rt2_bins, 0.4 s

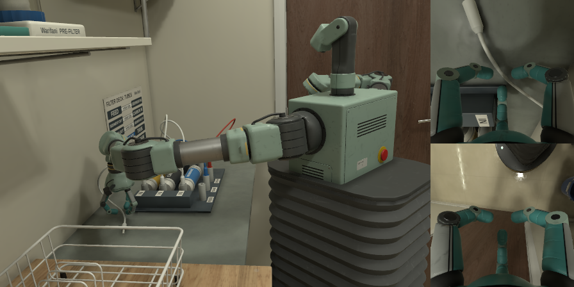R 274 -311 141, -24 -5 -97, 93 25 -25, 33, tips 0 -24 133, 21 13 133, -21 12 132. L 543 461 21, 0 0 -100, 31 95 0, 33, tips 0 25 132, 21 -12 133, -21 -12 133. Base. Camera -537 898 552, 76 -59 -27, -63 -77 -6

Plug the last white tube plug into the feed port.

0 128 128 128 128 128 128 196 128 128 128 128 128 128 128 128 128 123 134 148 128 128 128 197 128 127 128 128 128 128 128 128 128 128 128 128
